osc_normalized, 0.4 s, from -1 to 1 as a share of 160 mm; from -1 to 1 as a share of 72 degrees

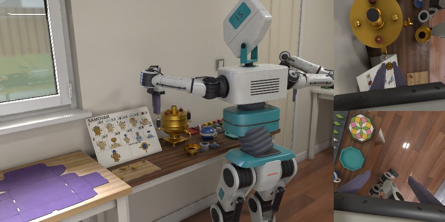R 221 -360 298, 0 0 -100, -85 -53 0, 128. L 489 375 244, -1 0 -100, -96 -28 1, 23. Base. Camera -1276 957 730, 91 -33 -25, -35 -93 -4

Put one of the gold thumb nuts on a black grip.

[0.000, 0.000, 0.000, 0.000, 0.000, 0.000, -1.00, 0.143, -0.083, -0.053, 0.001, 0.005, 0.154, 1.00, 0.000, 0.000, 0.000]
